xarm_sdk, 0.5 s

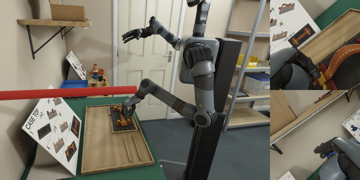R 461 -119 1329, 35 85 -40, 91 -40 -5, 96, tips 17 -13 122, 29 106 124, 6 107 125, -18 107 121. L 401 160 903, 0 0 -100, -91 -42 0, 13, tips 17 -32 123, 25 -61 124, 6 -62 125, -13 -41 67. Base. Camera 218 1036 1440, 15 -91 -38, -98 -19 5
right.set_servo_cartesian([460.9, -119.0, 1329.5, -172.7, -66.3, 59.4])
right.set_gripper_position(850)
right.move_thumb(16.8, -12.7, 121.9)
right.move_index(29.1, 105.9, 123.5)
right.move_middle(5.6, 107.0, 124.6)
right.move_ring(-18.0, 106.8, 121.1)
left.set_servo_cartesian([401.0, 159.6, 902.7, 179.9, -0.1, -65.1])
left.set_gripper_position(114)
left.move_thumb(17.2, -32.2, 123.5)
left.move_index(24.8, -61.5, 124.4)
left.move_middle(5.6, -61.7, 124.8)
left.move_ring(-13.1, -40.5, 67.0)
base.move(0.0, 0.0, 0.0)

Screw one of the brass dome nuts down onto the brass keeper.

right.set_servo_cartesian([461.1, -118.4, 1329.5, -172.7, -66.3, 59.5])
left.set_servo_cartesian([398.4, 159.1, 888.7, 180.1, 0.2, -50.3])
left.set_gripper_position(118)
left.move_thumb(17.1, -31.4, 124.2)
left.move_index(24.8, -62.4, 124.7)
left.move_middle(5.6, -61.1, 124.5)
left.move_ring(-13.2, -40.6, 67.0)
base.move(0.0, 0.1, 0.0)
